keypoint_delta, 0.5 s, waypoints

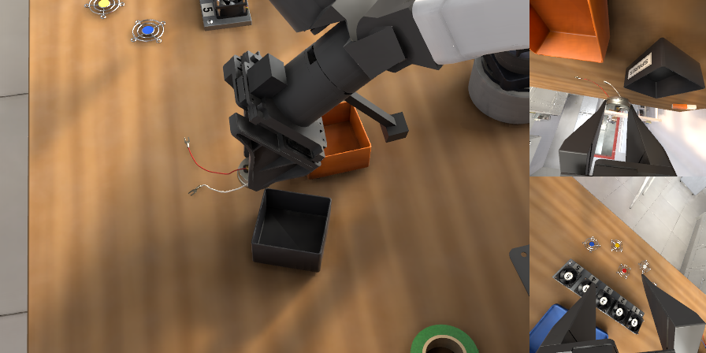R -102 623 912, -62 75 -23, -73 -44 53, 75. L -23 685 532, -71 70 -8, 11 0 -99, 37. Camera 752, -2 80 60, 100 2 0

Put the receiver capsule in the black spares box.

R500500500 L514491441510521547538521538
